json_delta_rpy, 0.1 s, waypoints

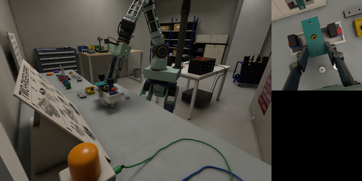R 533 -97 148, 35 -16 -92, -41 -91 0, 49. Base. Camera 1062 319 349, -82 -42 -38, -46 89 1

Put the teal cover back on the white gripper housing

{"arm": {"position": {"x": -0.3, "y": 1.0, "z": -14.3}, "rotation": {"roll": 0.1, "pitch": 0.1, "yaw": 0.4}, "grip": 0.29}, "base": {"forward": 0.3, "left": 0.4, "turn_left": 0.0}}
